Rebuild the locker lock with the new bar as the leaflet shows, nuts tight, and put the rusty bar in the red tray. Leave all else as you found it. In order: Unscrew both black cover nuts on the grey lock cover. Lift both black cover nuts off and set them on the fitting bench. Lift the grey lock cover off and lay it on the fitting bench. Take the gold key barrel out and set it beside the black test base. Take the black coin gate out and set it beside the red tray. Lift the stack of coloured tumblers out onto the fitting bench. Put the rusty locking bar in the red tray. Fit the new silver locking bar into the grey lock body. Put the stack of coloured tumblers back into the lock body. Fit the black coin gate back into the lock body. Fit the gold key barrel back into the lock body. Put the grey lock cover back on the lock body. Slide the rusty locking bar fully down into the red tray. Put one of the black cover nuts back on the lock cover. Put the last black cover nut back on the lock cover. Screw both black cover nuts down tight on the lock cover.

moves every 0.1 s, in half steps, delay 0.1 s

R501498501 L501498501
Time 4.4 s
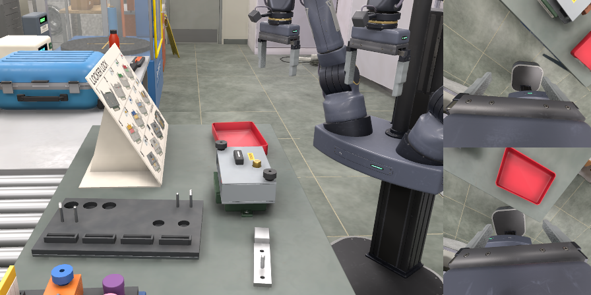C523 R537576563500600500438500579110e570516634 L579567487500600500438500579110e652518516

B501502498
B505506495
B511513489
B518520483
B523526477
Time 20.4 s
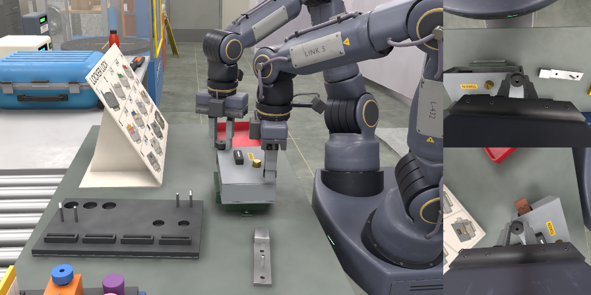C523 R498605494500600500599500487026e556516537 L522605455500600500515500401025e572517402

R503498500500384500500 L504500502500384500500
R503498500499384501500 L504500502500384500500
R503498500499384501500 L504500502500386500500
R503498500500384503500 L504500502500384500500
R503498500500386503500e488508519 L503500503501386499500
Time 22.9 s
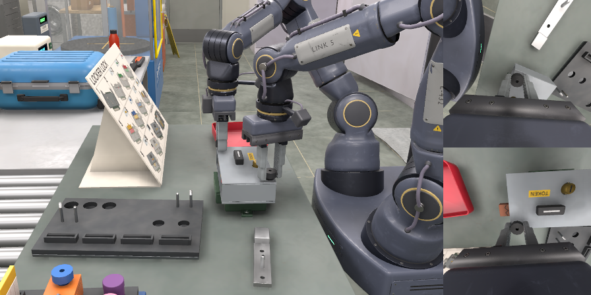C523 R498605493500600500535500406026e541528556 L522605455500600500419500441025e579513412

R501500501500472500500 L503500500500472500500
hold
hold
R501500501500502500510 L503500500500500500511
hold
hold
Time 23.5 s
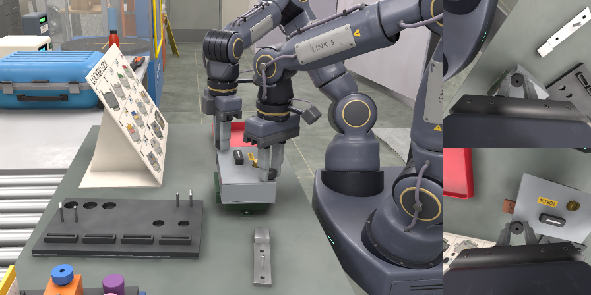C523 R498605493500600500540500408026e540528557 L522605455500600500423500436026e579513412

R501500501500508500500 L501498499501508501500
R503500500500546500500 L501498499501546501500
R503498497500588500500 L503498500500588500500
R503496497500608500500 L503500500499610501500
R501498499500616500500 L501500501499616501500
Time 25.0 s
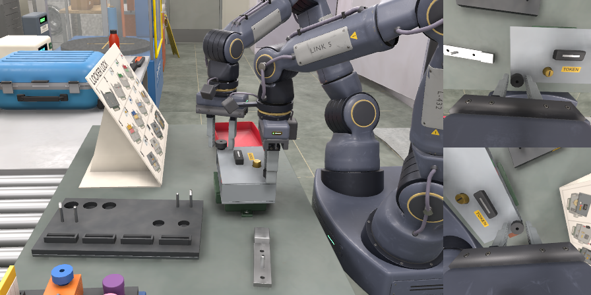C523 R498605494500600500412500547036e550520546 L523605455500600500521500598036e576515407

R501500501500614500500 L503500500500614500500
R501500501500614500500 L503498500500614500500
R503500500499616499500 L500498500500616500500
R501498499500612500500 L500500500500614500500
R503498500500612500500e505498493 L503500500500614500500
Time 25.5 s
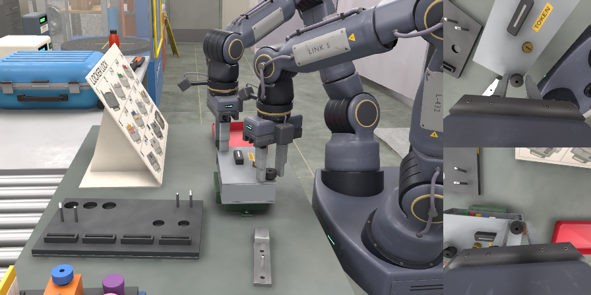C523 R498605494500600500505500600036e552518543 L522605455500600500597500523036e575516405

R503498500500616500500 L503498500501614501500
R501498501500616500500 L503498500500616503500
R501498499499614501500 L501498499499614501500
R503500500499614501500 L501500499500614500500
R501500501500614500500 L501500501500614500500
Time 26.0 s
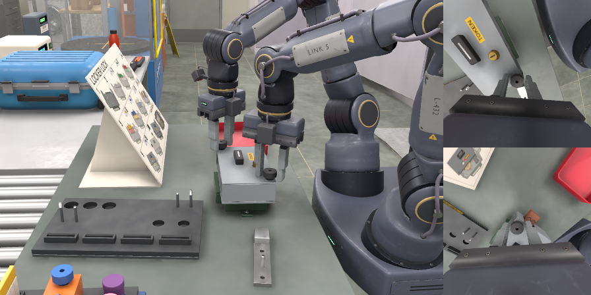C523 R498605494499600500588501548036e554517540 L523605455500600500570500429036e574517403

R501498501499616499500 L501500501501616501500
R501498499500614500500 L501498501500614500500
R501498499500614500500 L503498500499614501500
R501500499500606500500 L503500500499606501500
R501498501500568500500 L503500500500568500500
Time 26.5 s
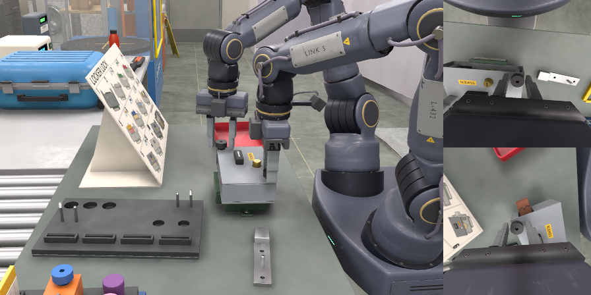C523 R498605493500600500591500458036e556515536 L523605455500600500485500401036e572518401

R503498500500528500500 L501500499500528500500
L501498501
R503500500
R501500501500500500464 L501498501500500500464
hold
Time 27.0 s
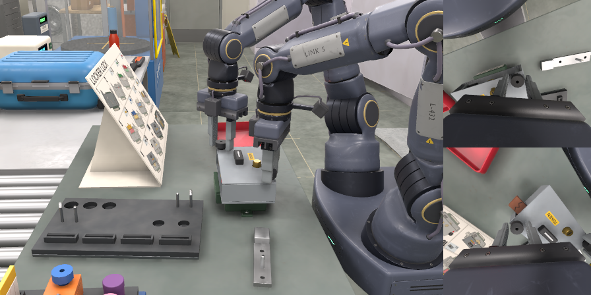C523 R498605493500600500580500440036e557515536 L523605455500600500465500406036e571518401

hold
hold
hold
hold
R503498500500492500500 L503500500500492500500
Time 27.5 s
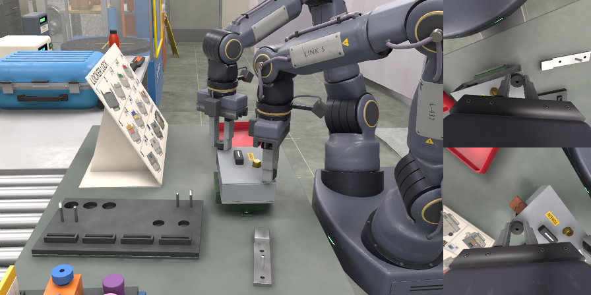C523 R498605493500600500580500440026e557515536 L522605455500600500465500406027e571518401

R503498500500454503500 L503498500500454500500
R503498500500412503500 L503498500501412499500
R503498500501390501500 L503498500503390500500
R503498500501386501500 L503498500501388501500
R503498500500386500500 L503498500500386500500
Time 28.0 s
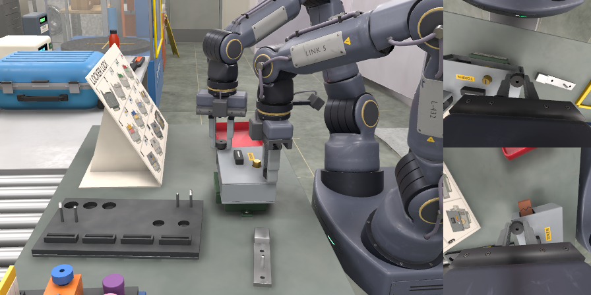C523 R498605493500600500600500507026e555516538 L522605455500600500534500406027e573517402

R503498500500384500500 L503498500501382499500
R503498500500386500500 L503498500501386499500
R503498500500386500500 L501498501500388500500
R503498500499384501500 L501498501500384500500
R503498500499384501500 L501498501500382500500
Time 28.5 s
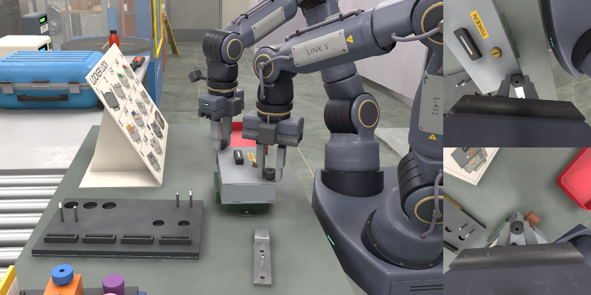C523 R498605493500600500545500589026e553517542 L523605455500600500598500482027e574516405

R503498500499384501500 L501498501500384500500
R503498500500384500500 L501498501500386500500
R503498500500384500500 L501498501500386500500
R503498500500386500500e488508519 L501498501500386500500
R503498500500386500500 L501498501500384500500
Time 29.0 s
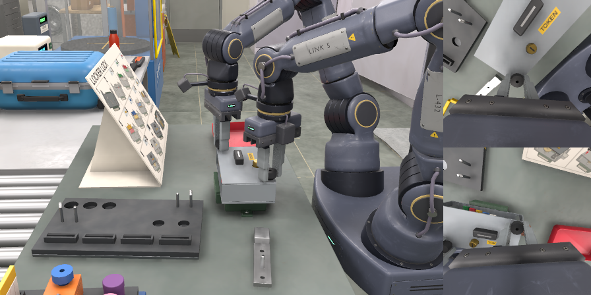C523 R498605493500600500446500584026e550519545 L523605455500600500566500575027e576515407

R503498500500386500500 L501498501501386501500
R503498500499384501500 L501498501501384501500
R503498500499384501500 L501498501500384500500
R503498500501386501500 L501498501500386500500
R501498501501386501500 L501498501501386501500
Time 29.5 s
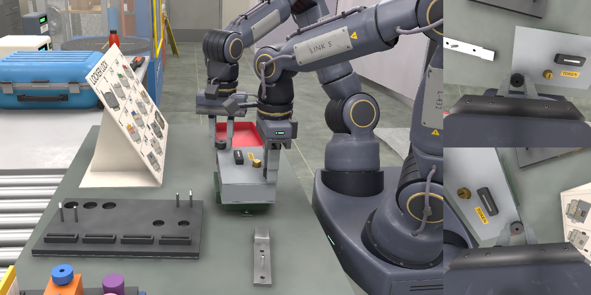C523 R498605493500600500400500498026e548521549 L523605455500600500470500595027e577514408

R501498501501386501500 L501498501501384501500
R501498501500386500500 L500498500501386501500
R501498501500386500500 L501498499501386501500
R501498501499386501500 L501498499501386501500
R501498501499384501500 L501498499501384501500
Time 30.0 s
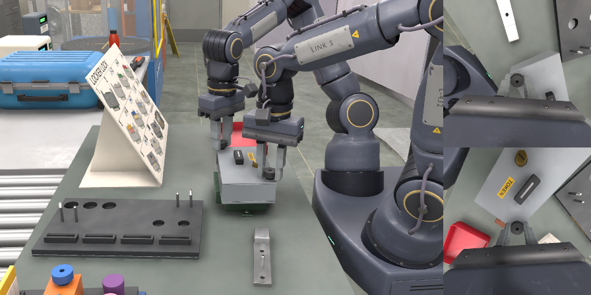C523 R498605493500600500450500413026e545524553 L523605455500600500403500524027e578514410

R501498501501384501500e482518522 L503498500501384501500
R501498501501384501500 L503498500501384501500
R501498501499394501500 L503498500500394500500
R501498501499432501500 L503500500500432500500
R501498501500472500500 L503500500500472500500
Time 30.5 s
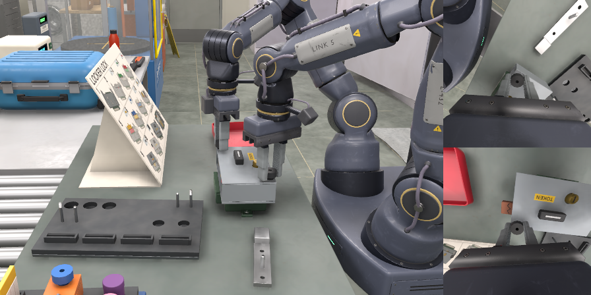C523 R498605493500600500539500408026e541528557 L522605455500600500422500437027e579513412

hold
hold
R503498500500502500510 L503500500500500500510
hold
hold
R501498501500508500500 L503500500500508500500
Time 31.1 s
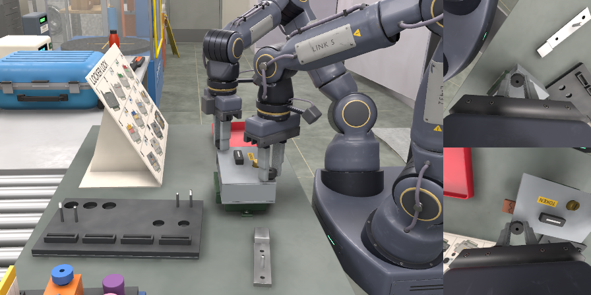C523 R498605494500600500539500408036e541528557 L523605455500600500423500437037e579513412

R501498501500546500500 L501498499501546501500
R501500499500588500500 L501498499501588501500
R503498497500610500500 L501498499500610500500
R503498500500616500500 L501500501499616501500
R503498500500616500500 L501500501499616501500
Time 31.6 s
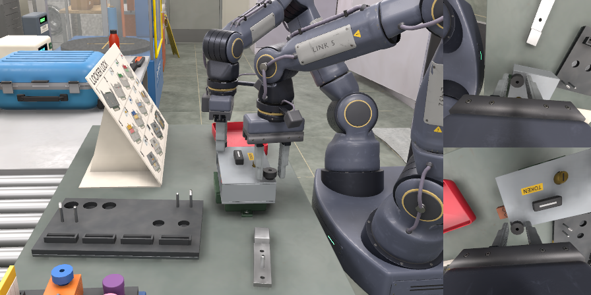C523 R498605494500600500470500405036e544525554 L523605455500600500400500502037e578514410

R501500499500616500500 L503498500500616500500
R501500499500612500500 L501498499500614500500
R501498501500616500500 L500498500500616500500
R503498500500614500500 L503500500500614500500
R503498500500616500500 L503500500500616500500
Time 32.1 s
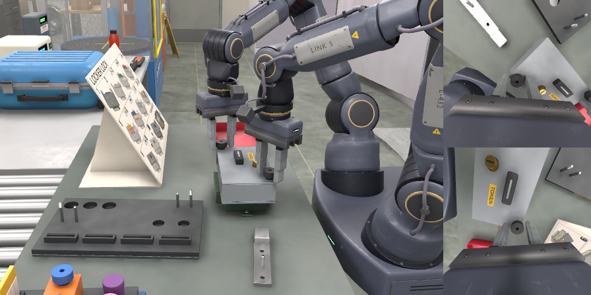C523 R498605494500600500403500478036e547522549 L523605455500600500451500587037e577514409

R503498500500614500500 L501498499500614500500
R503498500500614500500 L501498501499614501500
R501498499500612500500 L501498501499614501500
R501500499500616500500 L503500500500616500500
R500500500500616500500 L501500499500616500500
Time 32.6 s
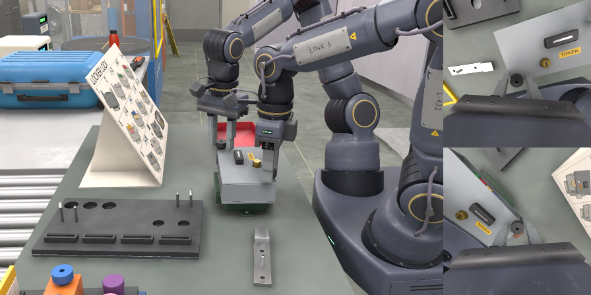C523 R498605493500600500430500571036e550519546 L523605455500600500549500587037e576515407

R501498501500616500500 L503500500500616500500
R503498500500614500500 L503498500500614500500
R503498500499616501500 L503498500500616500500
R503500500499614501500 L500498500501614501500
R501498501500616500500e505498493 L501498501501616501500
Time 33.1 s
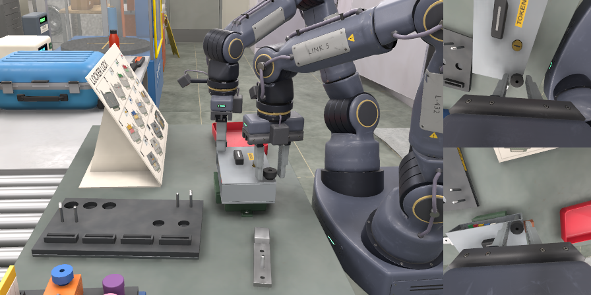C523 R498605493499600500526500597036e553517542 L523605455500600501600500502037e575516405

R501498501499614499500 L503500500499614501500
R501498501499616499500 L503500500499616501500
R501498499500614500500 L501498499500614500500
R501498499500616500500 L501498499500616500500
R501500499500616500500 L501500501501616501500
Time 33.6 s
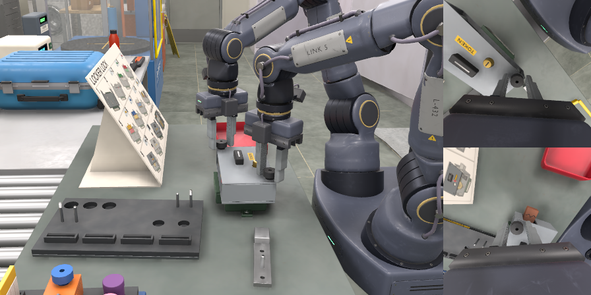C523 R498605493500600500598500518036e555517539 L523605455500600500545500411037e573517403

R503500500500616500500 L501500501501616501500e497500497
R503498500500614500500 L503498500499614501500
R501498501500606500500 L503498500499608501500
R501500501500570500500 L503500500500570500500
R501500499500526500500 L500500500500526500500
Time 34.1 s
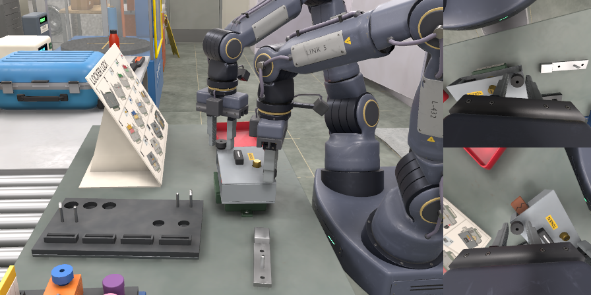C523 R498605494500600500581500441036e557515536 L523605455500600500466500406037e572517401

L501498501
hold
hold
R501498501
R501498501500500500464 L503500500500500500463
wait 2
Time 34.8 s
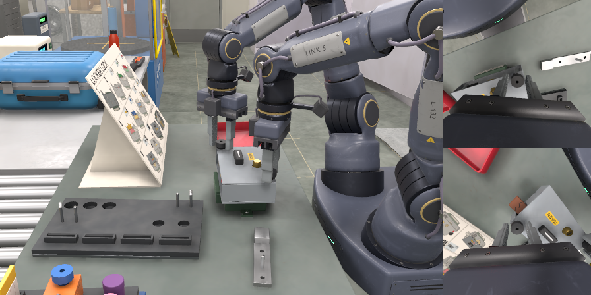C523 R498605493500600500580500440036e556515536 L523605455500600500465500406037e572517401

hold
hold
hold
R503500500500476503500 L501498501500474500500
R503500500500432503500 L501498501500432500500
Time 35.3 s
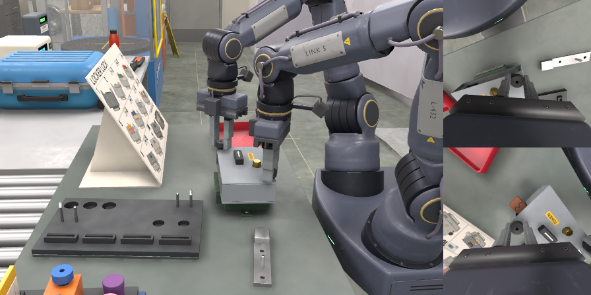C523 R498605493500600500587500450025e557515536 L523605455500600500476500403026e572517402

R503500500500398500500 L501498501500398500500
R503500500500384500500 L501498501500384500500
R503500500501384501500 L501498501500384500500
R503500500501386501500 L501498501500386500500
R503498500501386501500 L500498500500386500500
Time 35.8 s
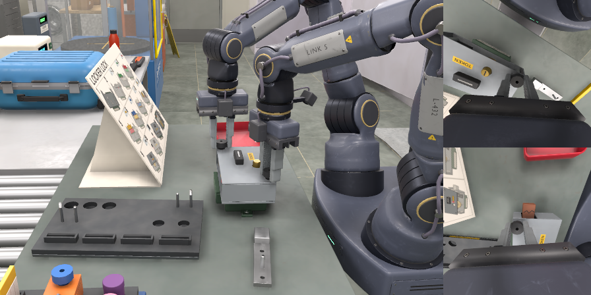C523 R498605493500600500593500538025e554516539 L523605455500600500562500422026e574516404

R503498500501386501500 L501498499501386501500
R503498500500386500500 L501498499501386501500
R503500500499386501500 L501498499500386500500
R503500500500386503500 L503498500500386500500
R503500500500384503500 L503498500500384500500
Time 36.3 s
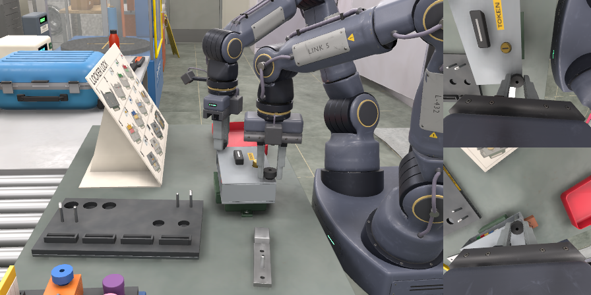C523 R498605493500600500516500599025e552518543 L523605455500600500599500512026e575515406

R503498500499384501500 L503498500500384500500
R503498500500384500500 L503498500500384500500
R503498500500384500500e486510518 L503498500500384500500
R503500500500384500500 L503498500501384501500
R503500500500388500500 L503498500501386501500
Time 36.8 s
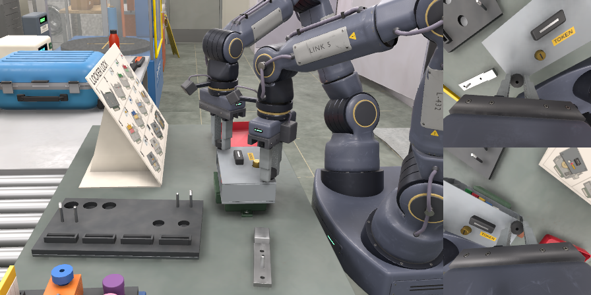C523 R498605493500600500423500564025e550520546 L522605455500600500541500591026e577515407

R503500500500384500500 L503498500500384500500
R503498500500384500500 L503498500501384499500
R503498500500386500500 L503498500503388500500
R503498500500386500500 L503498500501386499500
R503500500500386500500 L503498500501384499500
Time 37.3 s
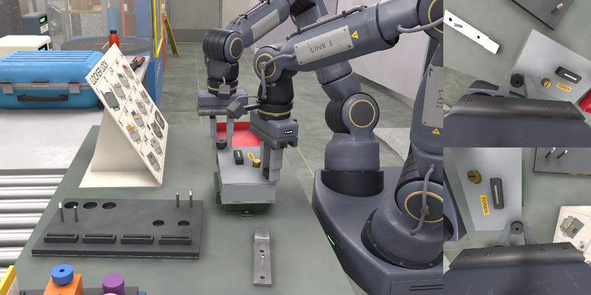C523 R498605493500600500406500466025e547522550 L522605455500600500442500581026e578514409

R503500500500388500500 L503498500501386501500
R503500500500384500500 L503498500500384500500
R503498500500386500500 L503498500500388500500
R503498500500384500500e482518522 L501498501501384501500
R503500500499386501500 L501498501501386501500
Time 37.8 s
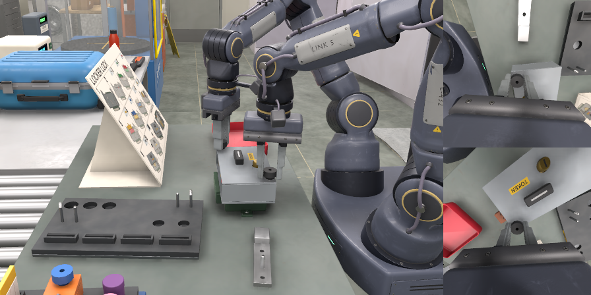C523 R498605493500600500489500401025e543525554 L523605455500600500401500483026e579513411

R503500500500384500500 L501498501500384500500
R503500500500410500500 L501498501500410500500
R503500500499456501500 L501498501501456501500
hold
R503500500500498500500 L501498501500498500500
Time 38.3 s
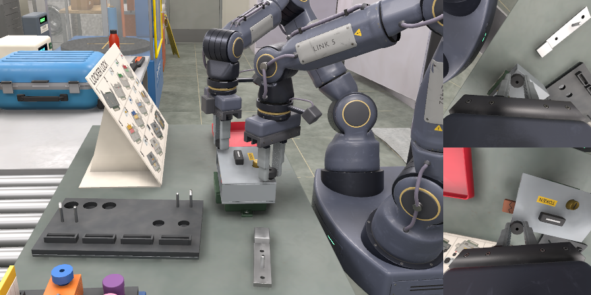C523 R498605493500600500540500408025e541528557 L523605455500600500423500437026e580513412

hold
hold
R503500500500502500511 L501498501501500501510
hold
hold
R503500500500508500500 L503498500500508500500
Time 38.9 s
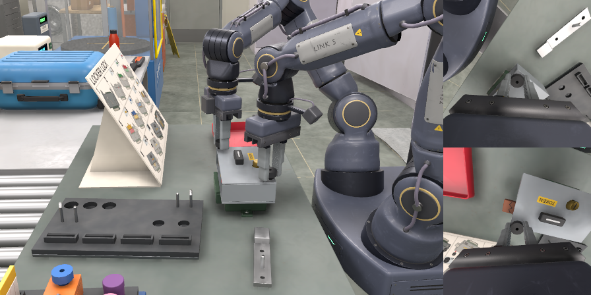C523 R498605493500600500540500408025e541528557 L522605455499600500423500436036e580513412

R501498501500546500500 L501500499500546500500
R500498500499588501500 L501500499500588500500
R501498499499608501500 L503500500500610500500
R503498500500612500500 L503498500500614500500
R503498500500614500500 L501498499500612500500
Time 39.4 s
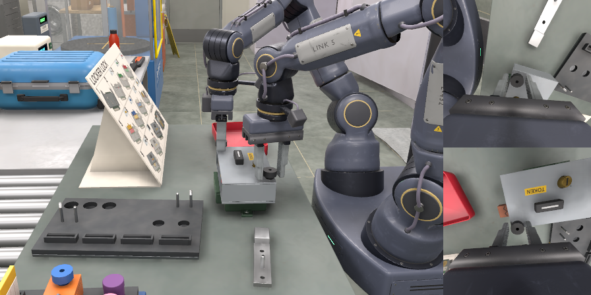C523 R498605494500600500480500402036e544525554 L523605455500600500400500493036e579514411

R501498499500616500500 L501498499499616501500
R501498499500614500500 L503500500499614501500
R501498501500616500500 L503500500500616500500
R501498501500616500500 L503500500500616500500
R503500500499614499500 L500498500500614500500
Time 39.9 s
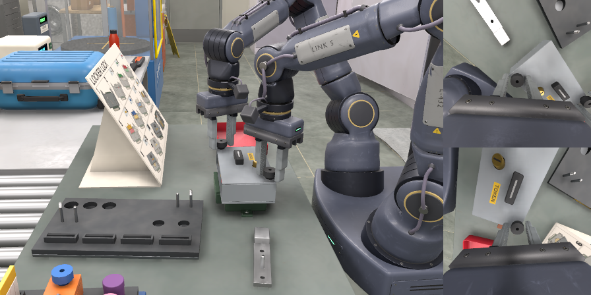C523 R498605494500600500406500467036e548522549 L523605455500600500442500581036e578514409

R501500499500616500500 L500498500500616500500
R503498500500614500500 L501500499500616500500
R501498499500614500500 L503500500499614501500
R503498500500614500500 L503498500499614501500
R501500501500616500500 L501498501500616500500
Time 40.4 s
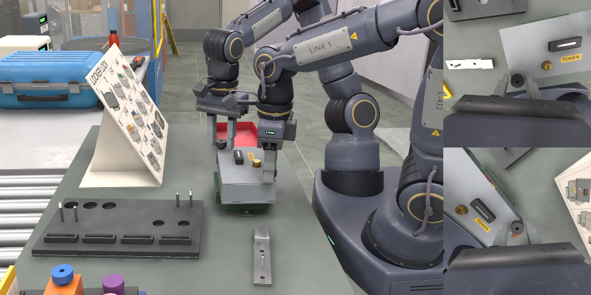C523 R498605493500600500430500571036e550519546 L523605455500600500549500587036e576515407

R501498501500616500500 L503500500500616500500
R501498499500616500500 L503500500500616500500
R501498499499614501500 L503498500500614500500
R503500500499612501500 L500498500500612500500
R501500501500612500500 L501498501500614500500
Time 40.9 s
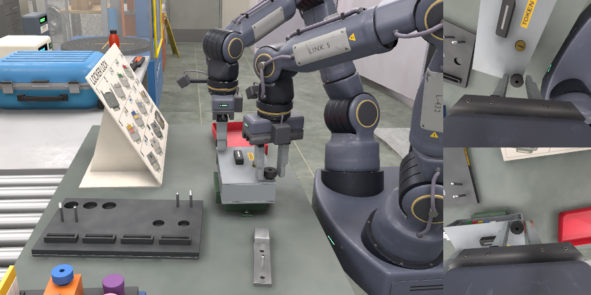C523 R498605493500600500515500599036e553517542 L523605455500600500599500513036e575516405

R503498500499616499500e503498492 L503500500501616501500
R503498500500616500500 L501500499500616503500
R501498501500616500500 L501498499500616503500
R501498499500616500500 L503498500499616501500
R501498499500614500500 L501500501500614500500
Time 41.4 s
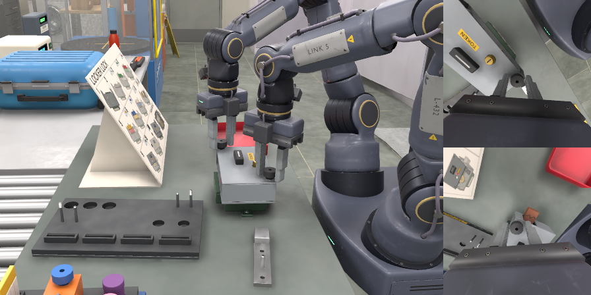C523 R498605494500600500592500538036e555516539 L523605455500600500562501422036e574517403

R503500500500616500500 L501500501500616500500
R501500501499614501500 L501498499500614500500
R501500501499608501500 L503498500500606500500
R503498500500570500500 L503500500500570500500
L501500501
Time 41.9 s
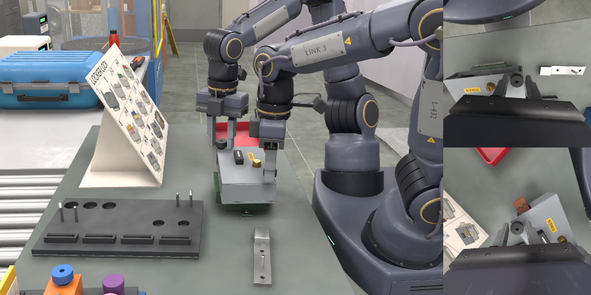C523 R498605494500600500583500444036e557515536 L523605455500600500470500405036e572518401

hold
hold
R500498500500500500464 L503498500500500500464
hold
hold
